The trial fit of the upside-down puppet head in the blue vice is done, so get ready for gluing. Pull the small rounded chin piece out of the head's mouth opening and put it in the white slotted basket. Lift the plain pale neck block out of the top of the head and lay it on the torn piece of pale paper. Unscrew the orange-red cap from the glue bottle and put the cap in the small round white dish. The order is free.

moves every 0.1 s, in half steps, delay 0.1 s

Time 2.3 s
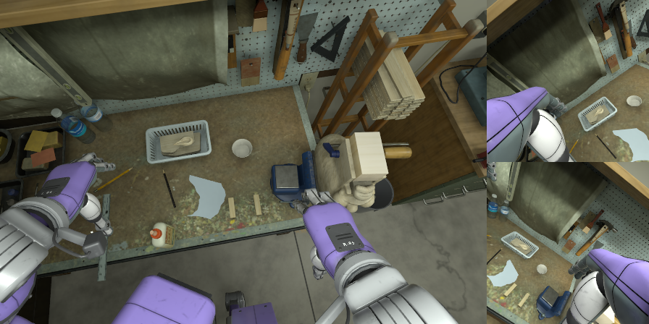C569 R530617261500600500482500598096t515488623i521606624m504606625r487607622e567624199 L441617277500600500518500402096t515512623i521394624m504394625r487393622e396619227

hold
R499500504498506505500
R500500513493516515500
R501502521485530529500
R502504529479542542500
R502506535474550547500
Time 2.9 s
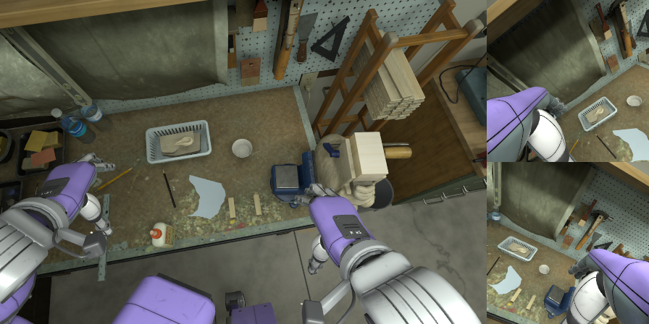C569 R529617264480598492501508600096t515488623i521606624m504606625r487607622e566623201 L441617277500600500518500402096t515512623i521394624m504394625r487393622e396619227

R504506537473554550500
R506506536471558551500
R508506535473558550500
R511506538471558549500
R514506540468558547500
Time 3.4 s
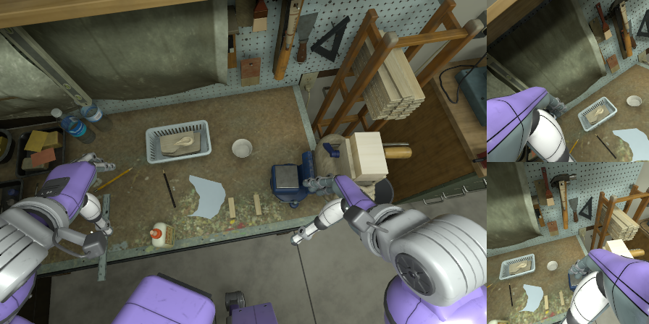C569 R530618275430571494541547578096t515488623i521606624m504606625r487607622e566624205 L441617277500600500518500402096t515512623i521394624m504394625r487393622e396619227

R518506540467558546500
R520508539467560546500
R525508540467560544500
R527508539466560542500
R529510539464560542500
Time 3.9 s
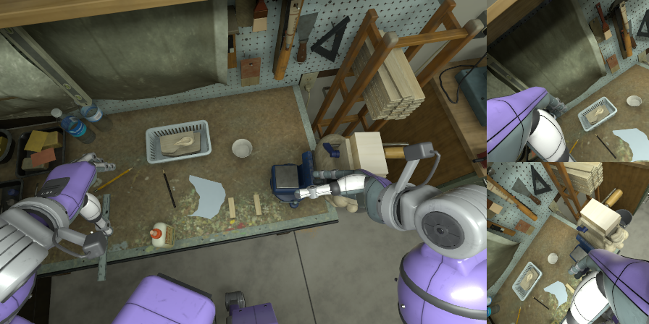C569 R535619287411539522545584532096t515488623i521606624m504606625r487607622e567624207 L441617277500600500518500402096t515512623i521394624m504394625r487393622e396619227

R532512535464558542500e498498505
R536516536462560543500
R540516535462560541500
R539516531461558539500
R540518530459558540500
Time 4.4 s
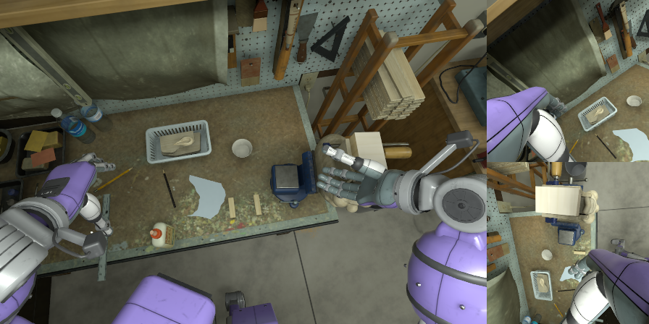C569 R546622298422520559511598482096t515488623i521606624m504606625r487607622e567624209 L441617277500600500518500402096t515512623i521394624m504394625r487393622e396619227

R542520528459558540500
R545520524459558540500
R543520521459556540500e509510514
R543522519459556540500
R545524518457558541500
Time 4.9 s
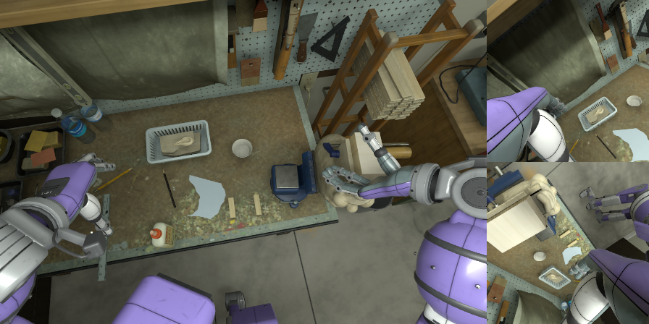C569 R557627304450523584464582456096t515488623i521606624m504606625r487607622e568626213 L441617277500600500518500402096t515512623i521394624m504394625r487393622e396619227

R546524516457558541500
R545524512458556543500
R543522508458554543500
R542522506458554543500
R540522505458554543500
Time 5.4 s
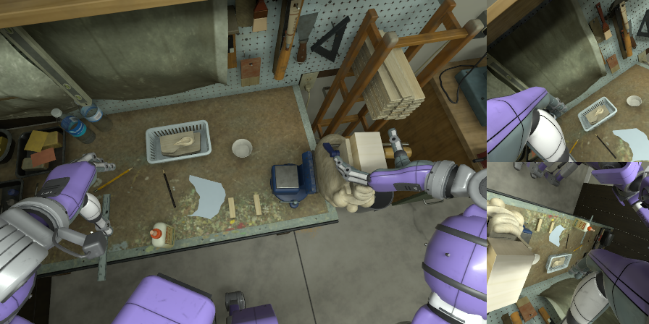C569 R570634307483544588416541463096t515488623i521606624m504606625r487607622e568627216 L441617277500600500518500402096t515512623i521394624m504394625r487393622e396619227

R539520503460554542500
R537518504461550539500
R530516502469540532500
R522512503478528523500
R513506502488516513500
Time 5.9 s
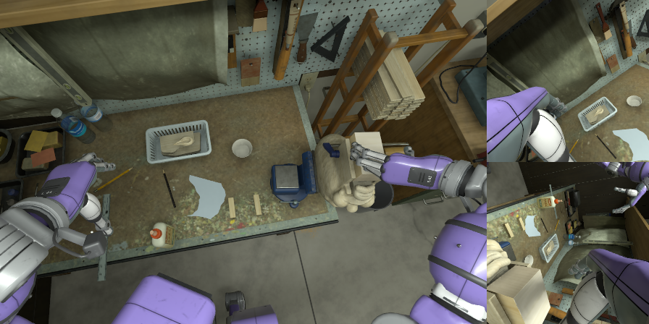C569 R580640308498567574400503494096t515488623i521606624m504606625r487607622e568628219 L441617277500600500518500402096t515512623i521394624m504394625r487393622e396619227

R506502500496508506500
hold
hold
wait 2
Ri501500500r500489501
Ri502500500m501500500r500458494
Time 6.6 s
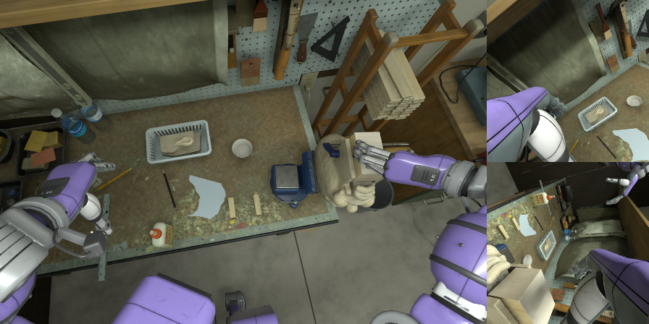C569 R581640307498569573400500498096t515488623i521606624m504606625r487607622e568628219 L441617277500600500518500402096t515512623i521394624m504394625r487393622e396619227

Rm502500500r502436467
Ri502500500m502500500r503448447
Rr502476456
Rr501496478
Rr500499493
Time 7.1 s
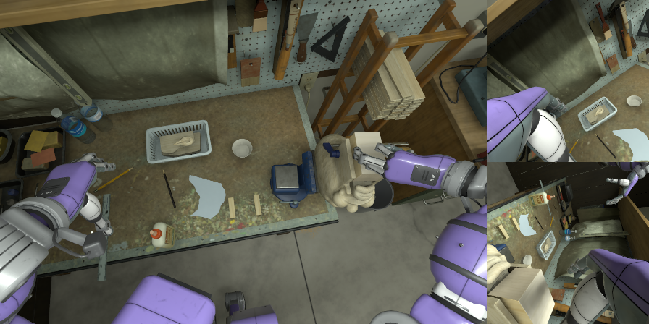C569 R581640307498569573400500498096t515488623i524605624m506606625r490540572e568628219 L441617277500600500518500402096t515512623i521394624m504394625r487393622e396619227

Ri500498501r500500495
R499514504t500505501i500492501m500495500
R500534513
R500552519t500504501m500495500
R500562525t500507501i500496500m500495500
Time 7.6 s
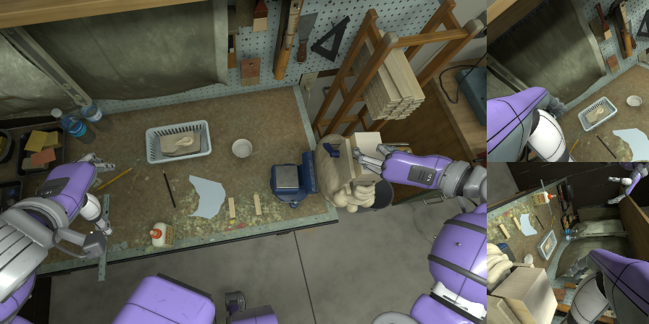C569 R581645309499569573400500498092t515492624i524597626m506602625r490540566e570630219 L441617277500600500518500402096t515512623i521394624m504394625r487393622e396619227

R500560523500498500500t500506500i500495500m500495500
R500552519m500495500
R500534513t500504500i500496500m500495500
Rt500505500i500496500m500495500
Rt500506500i500495500m500495500
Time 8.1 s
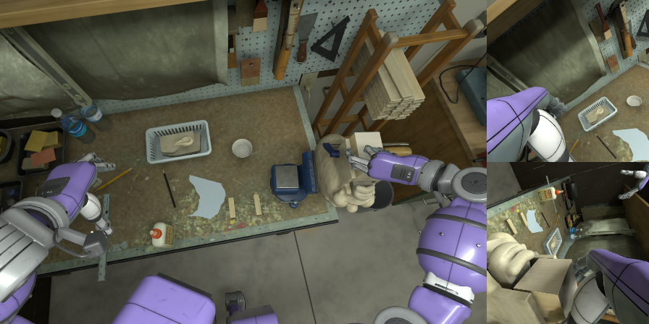C569 R581658314498569573400500497079t515500624i524592626m506595625r490540566e572633220 L441617277500600500518500402096t515512623i521394624m504394625r487393622e396619227

Ri500496500m500495500
Rt500505500i500495500m500495500
Rt500505500i500495500m500495500
Rt500505500i500495500m500495500
Rt500504500i500501500m500495500
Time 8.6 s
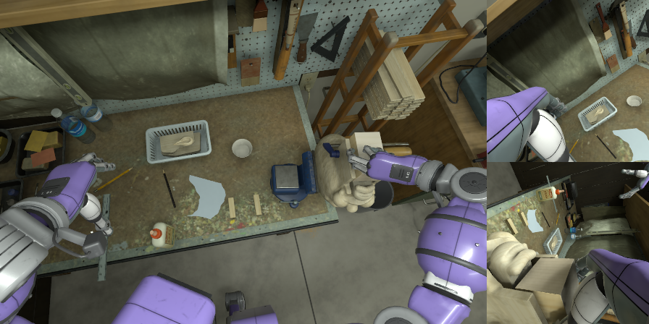C569 R581658314498569573400500497063t515507624i524585625m506587625r490540566e572633220 L441617277500600500518500402096t515512623i521394624m504394625r487393622e396619227

Rt500499500i500501500m500495500
Rt500501500i500499500m501500500
Rt500515499i499492500m500494499r500500498
Rt501530496i499485499m500488498r500500497
Rt502538492i499482498m499482496
Ri499482498r500500497
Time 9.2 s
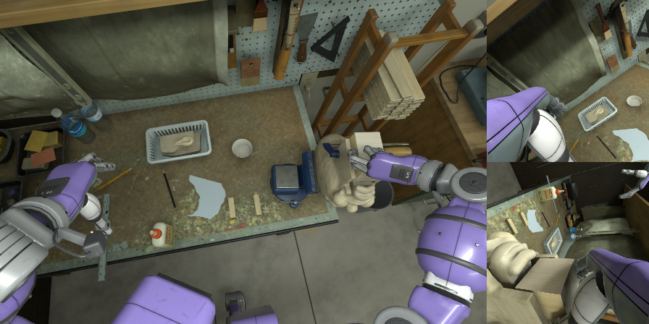C569 R581658314498569573400500497059t515510624i524584626m506584625r490540564e572633220 L441617277500600500518500402096t515512623i521394624m504394625r487393622e396619227

Rt503537491i499480497m500481495r500500497
hold
Rr500500497
Ri498480497
Rm499481496r500501497
R500486500
R500464500
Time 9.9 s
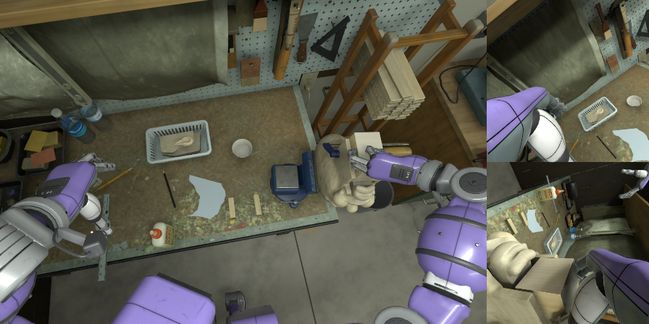C569 R581657314498569573400500497058t516511624i524583625m506583625r490541558e572633220 L441617277500600500518500402096t515512623i521394624m504394625r487393622e396619227

R489442500502500499500r500501498
R471432497503500501500
R442450497505498502500e477468478
R411490495510498503500r500502499e489470445
R395522492511496502500e509490429
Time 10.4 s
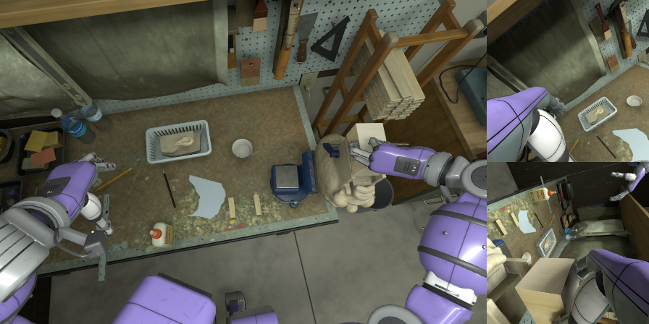C569 R572645314497567574400499496058t516510624i524583625m506583625r490542556e568627217 L441617277500600500518500402096t515512623i521394624m504394625r487393622e396619227

R390528490511496502500e513500436
R390530490510496505500e517510452
R388528491510496505500e515514465
R387532491510494503500
R388536491510496503500
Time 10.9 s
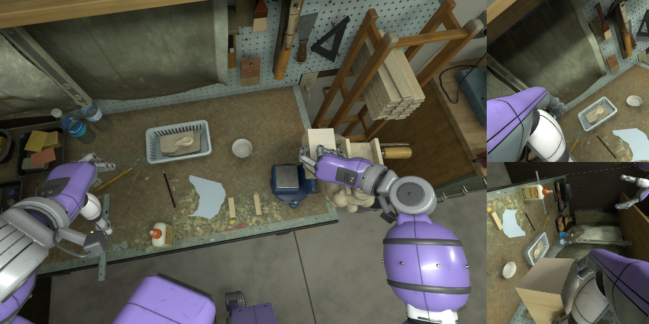C569 R540653312493558581400497493058t516510624i524583625m506583625r490544555e570628205 L441617277500600500518500402096t515512623i521394624m504394625r487393622e396619227

R393544491508496504500
R397552490
R403562490
R409568490500500500500
R414576490497500499500
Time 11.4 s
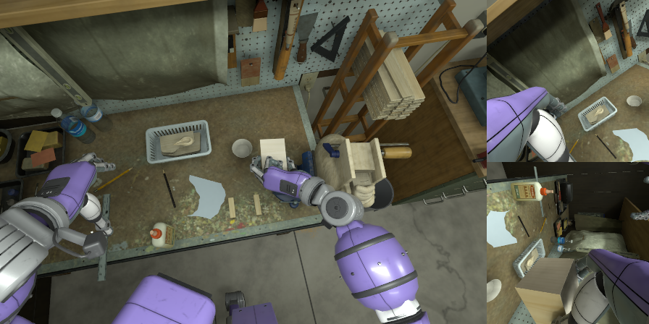C569 R513668310491556582400497492058t516510624i524583625m506583625r490544555e570627208 L441617277500600500518500402096t515512623i521394624m504394625r487393622e396619227

R420580490493502498500
R420584490491502499500
R422584489493502498500
R425584491493500498500
R424584489493500498500
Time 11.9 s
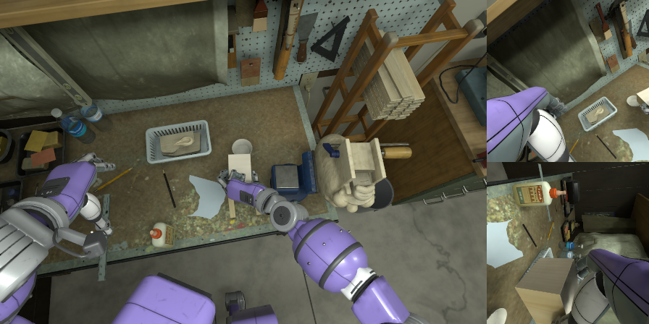C569 R495688308494561579400498494058t516510624i524583625m506583625r490544555e565627224 L441617277500600500518500402096t515512623i521394624m504394625r487393622e396619227

R422586489491502499500
R423584491491502499500
R426586490493502498500
R435584491494502500500
R449586493496500499500e475570585
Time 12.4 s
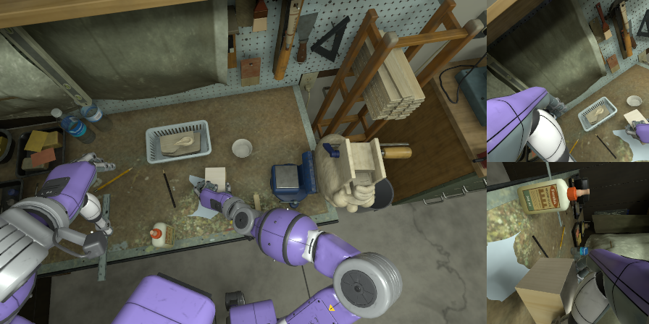C569 R473713306498567574400500497058t516510624i524583625m506583625r490544555e553634249 L441617277500600500518500402096t515512623i521394624m504394625r487393622e396619227

R464586496497500499500e488582574
R482574496498500501500e498576554
R491558499e502560535
R498534501e504538518
R500514500
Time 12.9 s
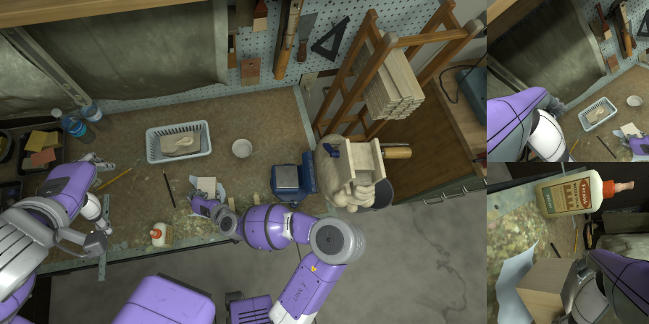C569 R468730305498569573400500497058t516510624i524583625m506583625r490544555e552650262 L441617277500600500518500402096t515512623i521394624m504394625r487393622e396619227

hold
hold
R500510500t501538492
R500518500
R502520499
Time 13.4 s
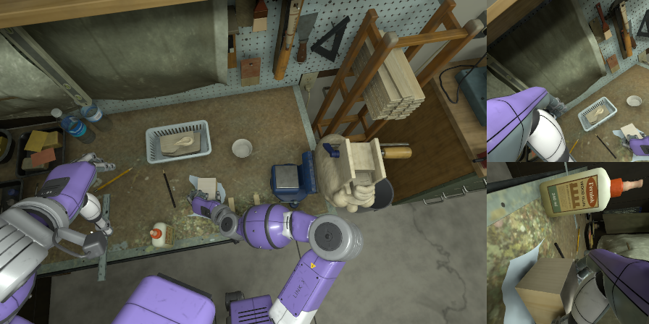C569 R468733305498569573400500497058t515510624i524583625m506583625r490544555e552652263 L441617277500600500518500402096t515512623i521394624m504394625r487393622e396619227

R502518499
hold
R500504500
hold
hold
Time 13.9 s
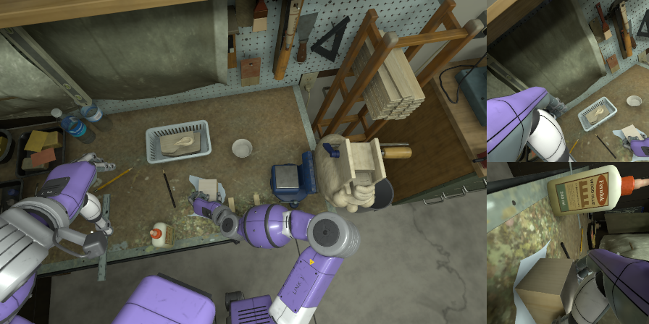C569 R468735305498569573400500497058t515510625i524583625m506583625r490544555e552655264 L441617277500600500518500402096t515512623i521394624m504394625r487393622e396619227

Rt501529495i499486499m500486498
Rt500510500i500495500m500495500
Rt500499500i500501500m500501500
Rt500499500i500501500
Rt500499500i500501500m500502500
Rt500498500i500502500m500502500
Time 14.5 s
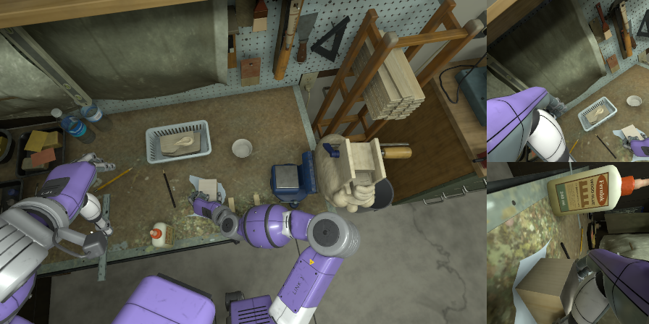C569 R468735305498569573400500497062t515508625i524585625m506585626r490544555e552655264 L441617277500600500518500402096t515512623i521394624m504394625r487393622e396619227

Rt500494500i500506500m500505500r500499502
Rt500491500i500511500m500510500r500498505
Rt500493500i500508500m500508500r500497506
Rt500497500i500502500m500503500r500498507
Rt500501500r500499505
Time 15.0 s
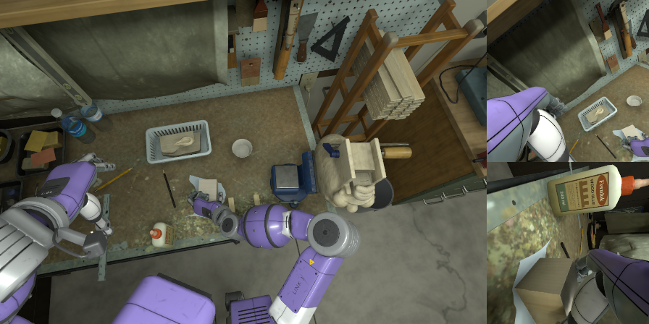C569 R468735305498569573400500497081t515499625i524595626m506594626r490541561e552655264 L441617277500600500518500402096t515512623i521394624m504394625r487393622e396619227

Rr500500504
Rr500500502
hold
hold
R499478498
R500454494
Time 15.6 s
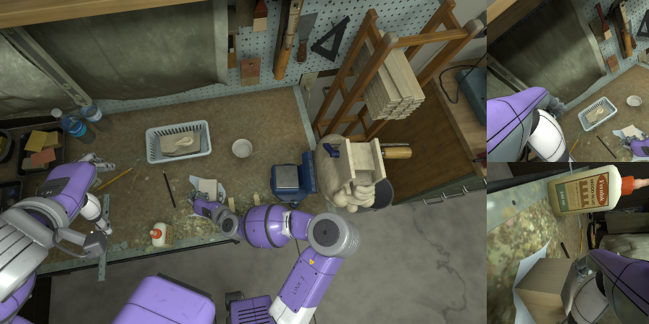C569 R468733305498568573400500497078t515500625i524593626m506593626r490540566e552653264 L441617277500600500518500402096t515512623i521394624m504394625r487393622e396619227

R500426487
R504406486498504501500e510428450
R518394491498514507500e522430435
R534392499496528514500e528436424
R549396508495540521500
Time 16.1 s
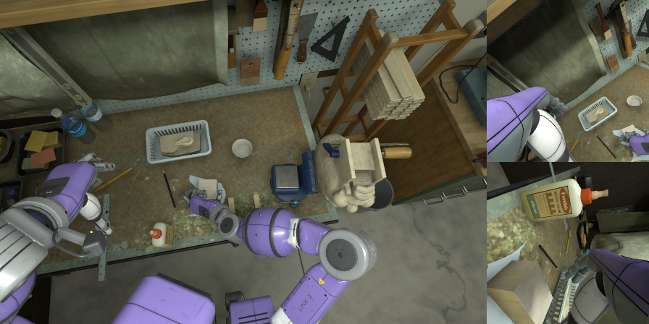C569 R471712303500569572400496504078t515500625i524593626m506593626r490540566e557636249 L441617277500600500518500402096t515512623i521394624m504394625r487393622e396619227

R560400515494550525500
R566400519493556528500
R566404519492556526500
R569402520493556528500
R572404519494552525500e518484436
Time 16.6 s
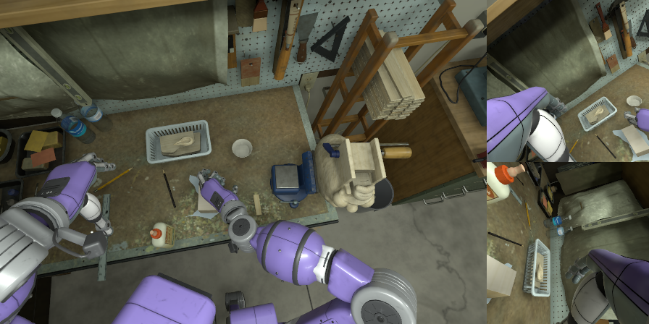C569 R490683307516576563419473553078t515500625i524593626m506593626r490540566e563627228 L441617277500600500518500402096t515512623i521394624m504394625r487393622e396619227

R582412511496542518500e535508443
R592422503498530511500
R602438494
R609452485503498497500e565566432
R607470479505486490500e568590442
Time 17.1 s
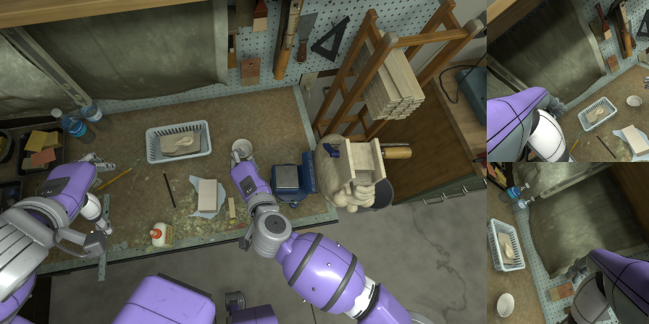C569 R512665306521579558435467569078t515500625i524593626m506593626r490540566e577636211 L441617277500600500518500402096t515512623i521394624m504394625r487393622e396619227

R598484476505478483500
R591492474504474482500e550606467
R587496476505470479500e528570454
R586496474505470479500e514542444
R599494469505468479500e511542447
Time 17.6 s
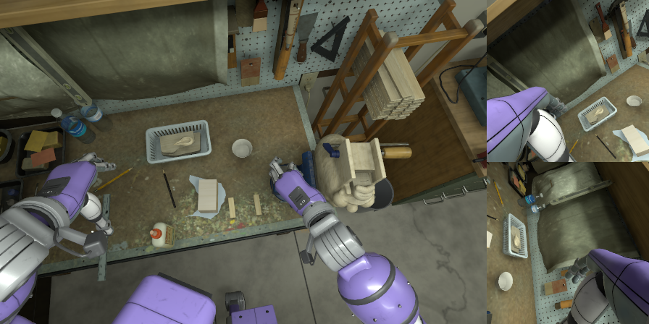C569 R536661300516573567417473549078t515500625i524593626m506593626r490540566e588659199 L441617277500600500518500402096t515512623i521394624m504394625r487393622e396619227

R613496466505464477500
R621496465506462475500
R621496465506462475500
R615496466506464475500
R608496468505466477500
